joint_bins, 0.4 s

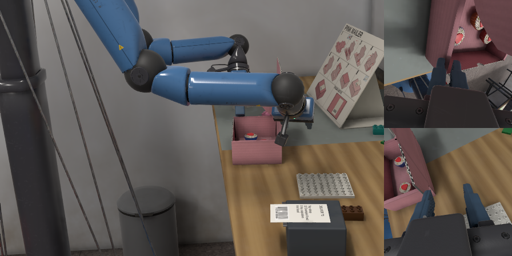R joints 13 21 67 53 -84 -88, 609 -153 146, 26 76 -60, 95 -32 -1, 48. L joints 9 11 79 34 -98 -11, 491 156 83, -4 -57 -82, -6 -82 57, 12. Torso joints 788. Base. Camera 343 -1492 611, 0 95 -33, 100 -2 -6

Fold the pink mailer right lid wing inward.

126 137 113 128 133 124 130 128 129 126 128 128 128 32 128 128 128 128
